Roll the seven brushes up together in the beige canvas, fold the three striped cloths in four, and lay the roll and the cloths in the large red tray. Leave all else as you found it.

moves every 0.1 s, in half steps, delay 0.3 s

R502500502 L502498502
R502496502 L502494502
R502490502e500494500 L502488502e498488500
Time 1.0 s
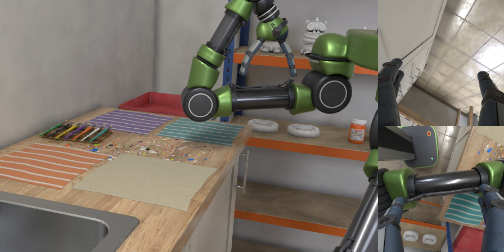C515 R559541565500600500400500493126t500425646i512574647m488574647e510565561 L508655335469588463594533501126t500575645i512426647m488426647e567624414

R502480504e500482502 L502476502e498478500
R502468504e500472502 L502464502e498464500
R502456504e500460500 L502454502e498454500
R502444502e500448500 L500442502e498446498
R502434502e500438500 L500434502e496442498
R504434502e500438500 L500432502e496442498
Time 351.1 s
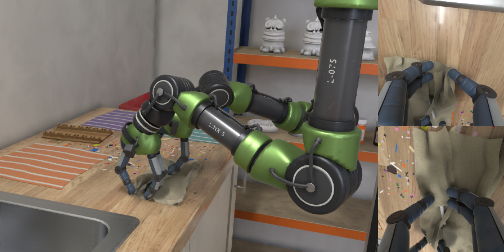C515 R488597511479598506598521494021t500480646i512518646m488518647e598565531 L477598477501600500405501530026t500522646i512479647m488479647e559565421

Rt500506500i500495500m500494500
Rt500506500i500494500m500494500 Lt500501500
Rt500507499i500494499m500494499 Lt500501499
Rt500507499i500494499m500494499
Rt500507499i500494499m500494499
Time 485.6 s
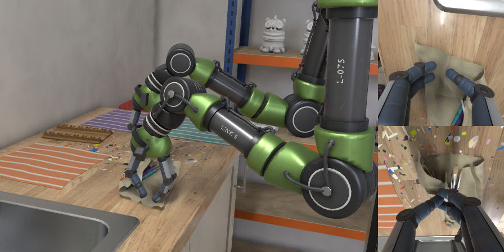C515 R475586521493599486596503472000t500496643i512503647m488498645e576564527 L483599473502600499405502530016t500517645i512484647m488484646e564564416

Lt500496501i500505500m500505500
Lt500496501i500505500m500505500
Lt500496500i500505500m500505500
Lt500495500i500505500m500505500
Lt500495500i500505500m500505500
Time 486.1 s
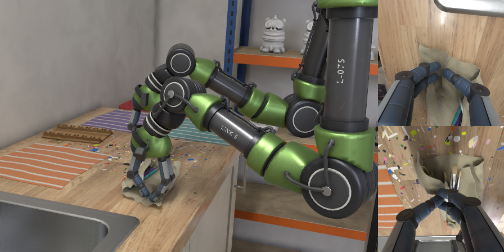C515 R475586521493599486596503472000t500496643i512503647m488498645e576564527 L483599473502600499405502530003t500511645i512491647m488490647e564564416

Lt500495500i500506500m500505500
Lt500498499i500502499m500502499
Lt500494497i500506497m500505498
Lt500490495i500509496m500508496
Lt500489495i500510496m500509496
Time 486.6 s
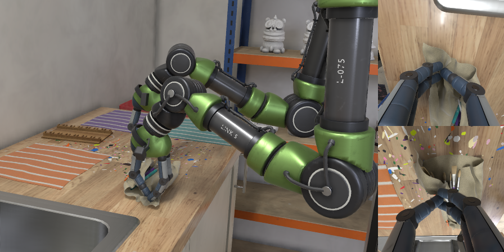C515 R475586521493599486596503472000t500496643i512503647m488498645e576564527 L483598473502600499405502530000t500507647i512495648m488494648e564564416

hold
hold
Lm500508497
hold
L504502498t500484492i500513494m500512495
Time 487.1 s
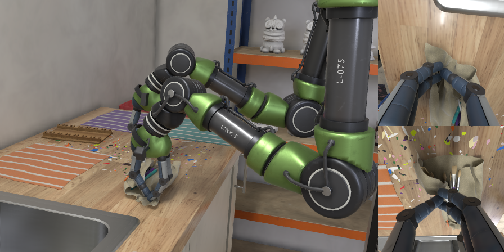C515 R475586521493599486596503472000t500496643i512503647m488498645e576564527 L483599473502600499405502530000t500507646i512496647m488496647e564564416

L504498498t500479489i500517491m500516492
L506492496
L506486496t500479489
L510486493i500516492
L513488489
L517494487
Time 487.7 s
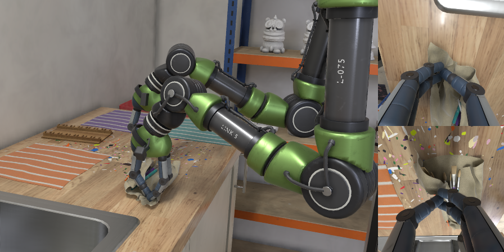C515 R475586521493599486596503472000t500496643i512503647m488498645e576564527 L483598473502600499405502530000t500506646i512497647m488496647e564564416

L519496485
L519498487
L519498487
L519498487
L519498487
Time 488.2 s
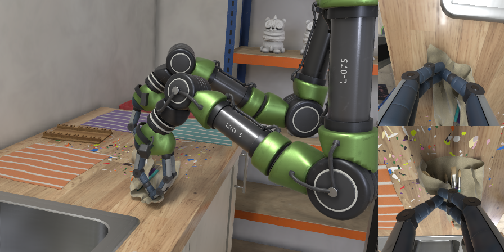C515 R475586521493599486596503472000t500496643i512503647m488498645e576564527 L485597471502600499405502530000t500506646i512498646m488496647e566564415

L519500489
L517500489
hold
hold
hold
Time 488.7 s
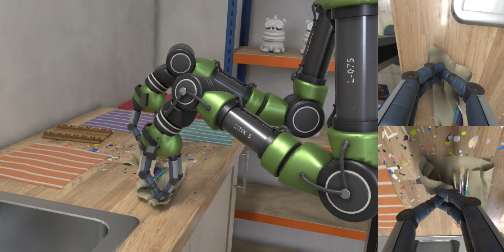C515 R475586521493599486596503472000t500496643i512503647m488498645e576564527 L489596468502600499405502530000t500506646i512498646m488496647e570563412

hold
hold
hold
hold
hold
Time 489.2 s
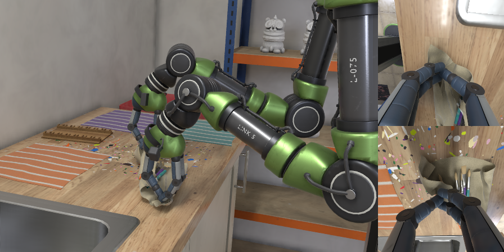C515 R475586521493599486596503472000t500496643i512503647m488498645e576564527 L490596468502600499405502530000t500506646i512499646m488496647e571563411

hold
hold
hold
hold
hold
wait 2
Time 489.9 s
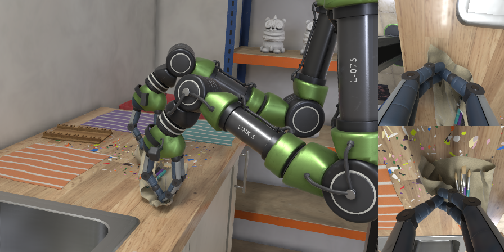C515 R475586521493599486596503472000t500496643i512503647m488498645e576564527 L490596467502600499405502530000t500506646i512499646m488496647e571563411

hold
hold
hold
hold
hold
hold
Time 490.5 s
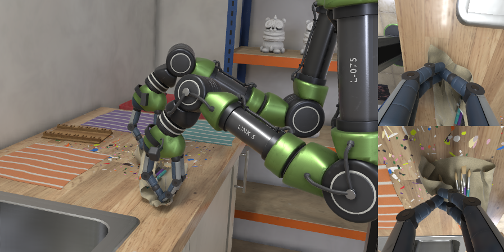C515 R475586521493599486596503472000t500496643i512503647m488498645e576564527 L490596467502600499405502530000t500506646i512499646m488496647e571563411

hold
hold
hold
hold
hold
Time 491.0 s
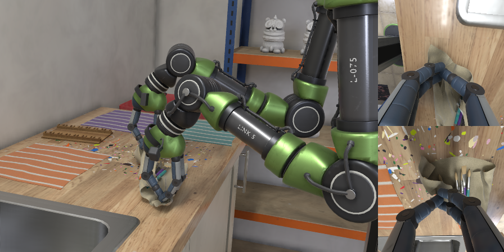C515 R475586521493599486596503472000t500496643i512503647m488498645e576564527 L490596467502600499405502530000t500506646i512499646m488496647e571563411

hold
hold
hold
hold
hold
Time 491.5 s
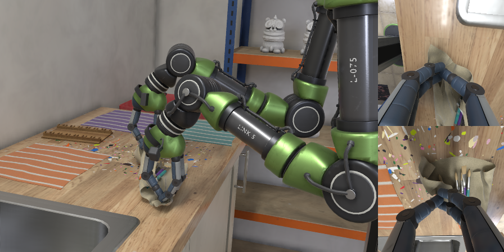C515 R475586521493599486596503472000t500496643i512503647m488498645e576564527 L490596467502600499405502530000t500506646i512499646m488496647e571563411

hold
hold
hold
hold
hold
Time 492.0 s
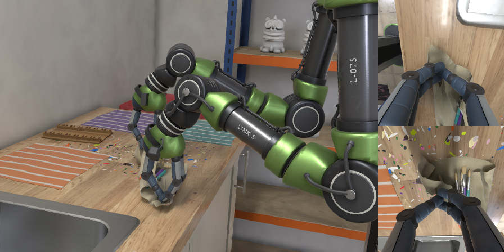C515 R475586521493599486596503472000t500496643i512503647m488498645e576564527 L490596467502600499405502530000t500506646i512499646m488496647e571563411

hold
hold
hold
hold
hold
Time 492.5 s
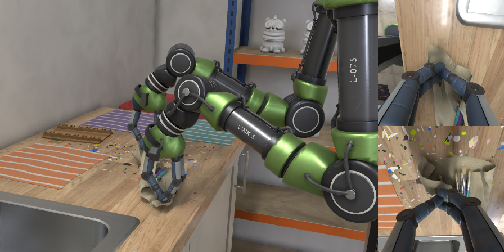C515 R475586521493599486596503472000t500496643i512503647m488498645e576564527 L490596467502600499405502530000t500506646i512499646m488496647e571563411

hold
hold
hold
hold
hold
hold
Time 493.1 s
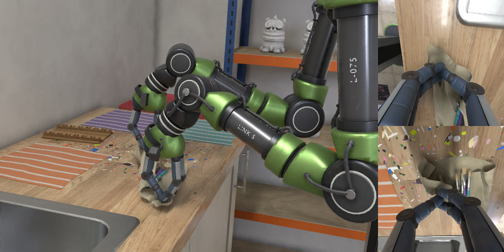C515 R475586521493599486596503472000t500496643i512503647m488498645e576564527 L490596467502600499405502530000t500506646i512499646m488496647e571563411

hold
hold
hold
hold
hold
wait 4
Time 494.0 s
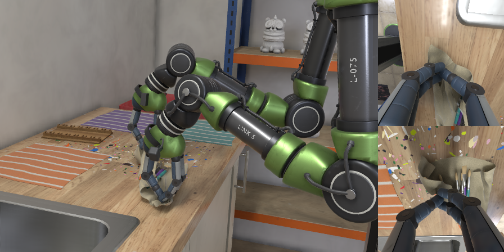C515 R475586521493599486596503472000t500496643i512503647m488498645e576564527 L490596467502600499405502530000t500506646i512499646m488496647e571563411

hold
hold
hold
hold
hold
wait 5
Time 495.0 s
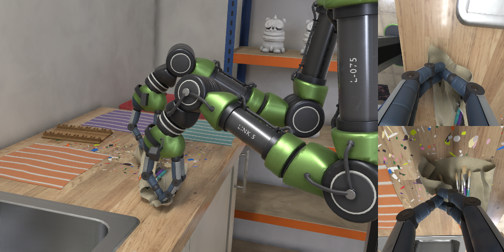C515 R475586521493599486596503472000t500496643i512503647m488498645e576564527 L490596467502600499405502530000t500506646i512499646m488496647e571563411

hold
hold
hold
hold
hold
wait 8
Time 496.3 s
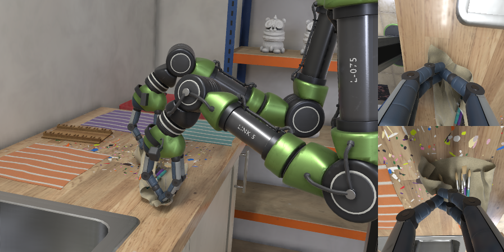C515 R475586521493599486596503472000t500496643i512503647m488498645e576564527 L490596467502600499405502530000t500506646i512499646m488496647e571563411

hold
hold
hold
hold
hold
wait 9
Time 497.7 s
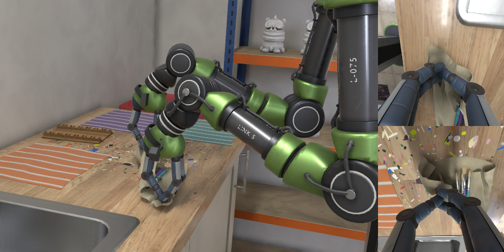C515 R475586521493599486596503472000t500496643i512503647m488498645e576564527 L490596467502600499405502530000t500506646i512499646m488496647e571563411

hold
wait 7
R500500504
R496502506
R495502510
R493502511
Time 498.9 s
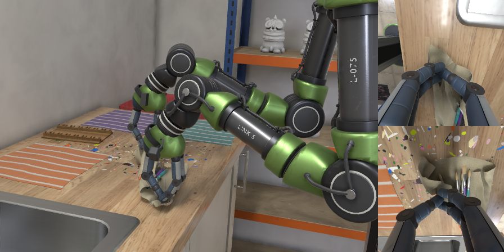C515 R475586521493599486596503472000t500496643i512503647m488498645e576564527 L490596467502600499405502530000t500506646i512499646m488496647e571563411

R493502511
R493502511
R493502511
R493502511
R495500508
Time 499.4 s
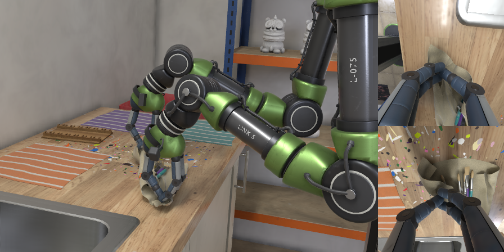C515 R473587523493599486596503472000t500496643i512503647m488498645e575564528 L490596468502600499405502530000t500506646i512499646m488496647e571563411

hold
hold
R502498502
hold
hold
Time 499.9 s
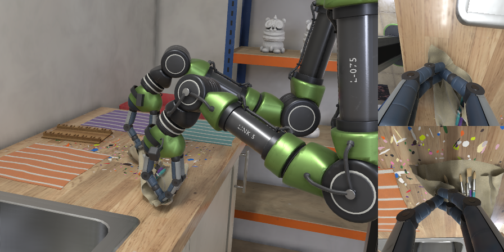C515 R472587524493599486596503472000t500496643i512503647m488498645e573564528 L490596468502600499405502530000t500506646i512499646m488496647e571563411

hold
hold
hold
hold
hold
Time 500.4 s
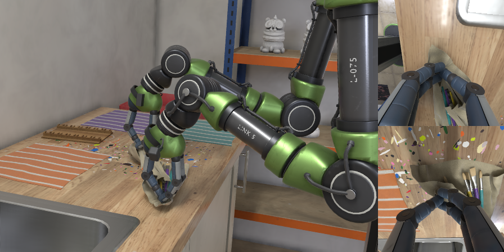C515 R472587524493599486596503472000t500496643i512503647m488498645e573564528 L490596467502600499405502530000t500506646i512499646m488496647e571563411

hold
hold
R500500504
R496500506
R495500508
R493500509
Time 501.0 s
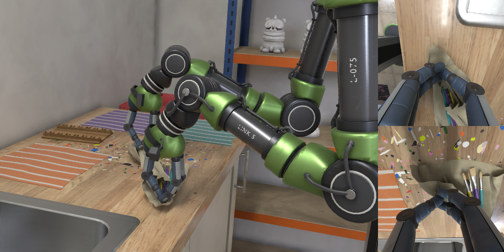C515 R472587524493599486596503472000t500496643i512503647m488498645e573564528 L490596467502600499405502530000t500506646i512499646m488496647e571563411

R493502509
R493502509
R495502508
R495500510
R497500508
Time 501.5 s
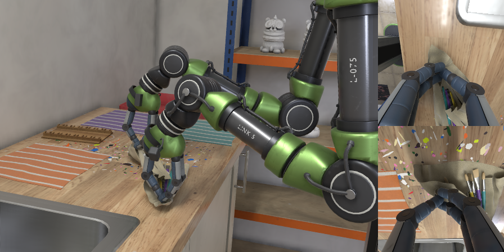C515 R470588526493599486596503472000t500496643i512503647m488498645e572563528 L490596468502600499405502530000t500506646i512499646m488496647e571563411

hold
hold
hold
hold
L504500498
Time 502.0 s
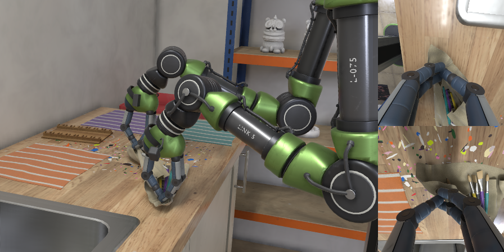C515 R469588527493599486596503472000t500496643i512503647m488498645e571563529 L490596468502600499405502530000t500506646i512499646m488496647e571563411

hold
hold
hold
R498502500504500500500 L502498500
R492506501 L502500504
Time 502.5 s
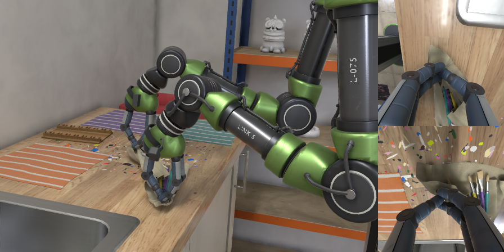C515 R469588527493599486596503472000t500496643i512503647m488498645e571563529 L490596468502600500405502530000t500506646i512499646m488496647e571563411

R488510499506500500500 L502500506
R484512499508500497500 L503500508
R484514499510502497500 L503500508
R484516497510502497500 L501500510
R486516499508502497500 L501500510
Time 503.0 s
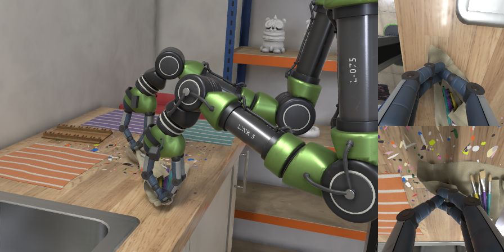C515 R468589527493599488596503472000t500496643i512503647m488498645e570563528 L490596468502600499405502530000t500506646i512499646m488496647e571563411

R486518499508502499500 L501500510
R486516499508502499500 L501500508
R488516497508502499500 L501500508
R490514499506502498500 L500500506
R494514498504502498500 L502500506
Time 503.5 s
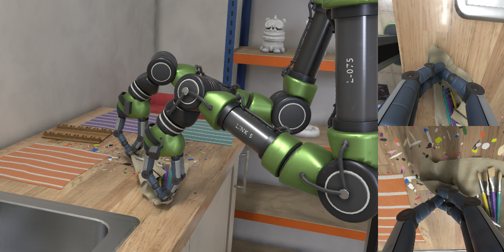C515 R465593527495600493596503472000t500496643i512503647m488498645e567562528 L490597470502600499405502530000t500506646i512499646m488496647e569563412

hold
hold
hold
hold
hold
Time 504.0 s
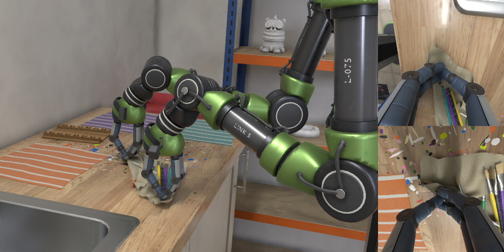C515 R462596526496600498595503470000t500496643i512503647m488498645e565562527 L490597471502600499405502530000t500506646i512499646m488496647e568563412

Rt500515491i500484491m500489493
Rt500503497i500497496m500502498
Rt500488501i500512499m500516501
Rt500483503i500513500m500515501
Rt500481504i500517501m500517502
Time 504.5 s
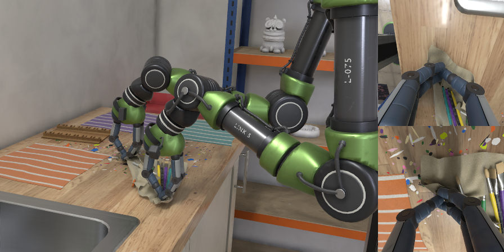C515 R462596526496600498595503470000t500496643i512503647m488498645e565562527 L490597472502600499405502530000t500506646i512499646m488496647e568563412

Rt500489502m500511501
Rt500497500i500506500
Ri500501500
hold
hold
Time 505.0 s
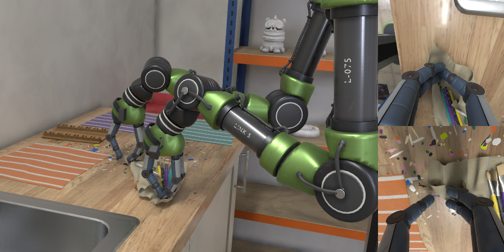C515 R462596527497600498595503470022t500479646i512519647m488517646e565562527 L490597471502600499405502530000t500506646i512499646m488496647e568563412

hold
R500490500t500498500i500502500m500503500
R502478500502500500500
R502464502
R504452502504500498500
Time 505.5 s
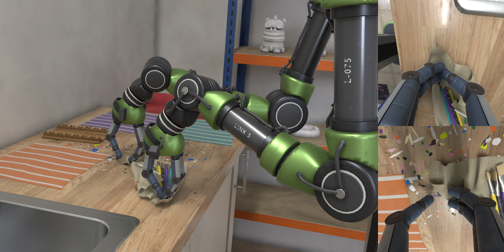C515 R462596527497600498595503470024t500479645i512520647m488519646e565562527 L490597471502600499405502530000t500506646i512499646m488496647e568563412

R512446503504502496500
R524444504
R545456507502504496500
R561470506500504496500
R573482505500504496500
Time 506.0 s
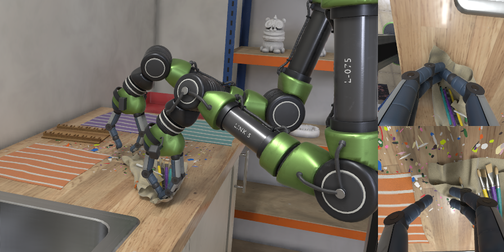C515 R463588527498600500595502470028t500477645i512522647m488522646e563561527 L490597471502600499405502530000t500506646i512499646m488496647e568563412

R578488503500504496500
R580492501
R578496501500502496500
R576498501
R572498501500502498500
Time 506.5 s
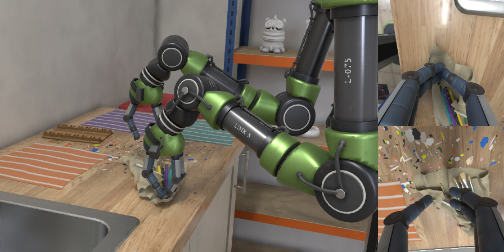C515 R476583528500600500594500467028t500477645i512522647m488522646e570563527 L490597471502600499405502530000t500506646i512499646m488496647e568563412

R566498502500502498500
R556498500
R544498501
R532500500
R520500501
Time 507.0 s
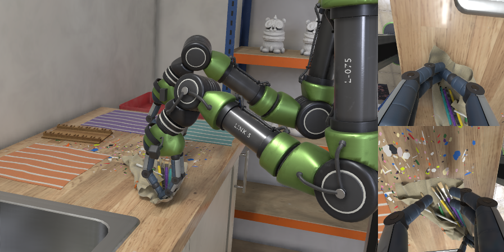C515 R490582528501600500594499466028t500477645i512522647m488522646e583565528 L490597471502600499405502530000t500506646i512499646m488496647e568563412

hold
R506498500
hold
hold
hold
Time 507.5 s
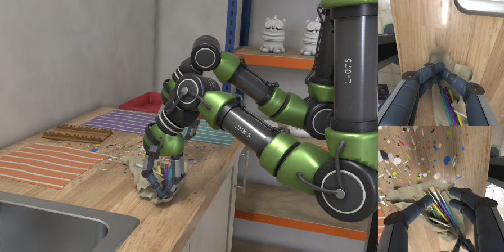C515 R495583529502600500594498466028t500477645i512522647m488522646e588565528 L490597472502600499405502530000t500506646i512499646m488496647e568563412

hold
R507504489500498500500t500502500i500498500m500498500
R513508481500494500500t500505499i500496499m500497499
R518516471500490500500t500502500i500498500m500498500
R522522466500488500500t500506498i500495499m500495499
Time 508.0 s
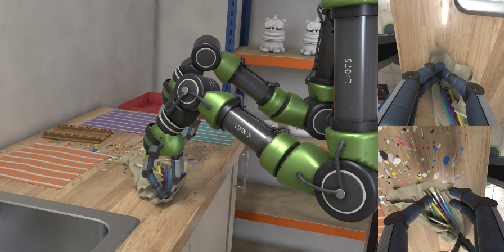C515 R496582528502600500594498466028t500477645i512522647m488522646e588565528 L490597471502600499405502530000t500506646i512499646m488496647e568563412

R520530465498486500500t500499501i500500501m500500501
R518536471498484500500
R512542477498486500500t500497501i500502500
R507544485i500501500m500501500
R505544492
